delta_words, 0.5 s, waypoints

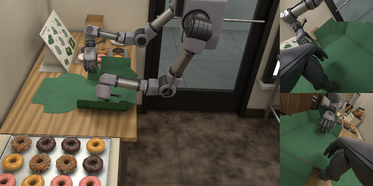R -221 1000 1683, 16 99 0, -4 0 -100, 48, tips 15 13 125, 23 76 126, 5 76 126, -13 76 122, -34 77 109. L -137 1052 1449, -3 95 30, 12 30 -95, 76, tips 18 -2 124, 25 -93 126, 5 -93 126, -15 -94 122, -38 -92 108. Base. Camera 1922, 3 57 82, 100 -5 0

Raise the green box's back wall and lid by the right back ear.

R away 2 tipaway 0 close 17t500508500i499489500m500491500r500490500l502491500 L right 3 down 9 away 3 tipaway 2 open 5t494505500i500500500m500500500r500499500l500500500 B501500500
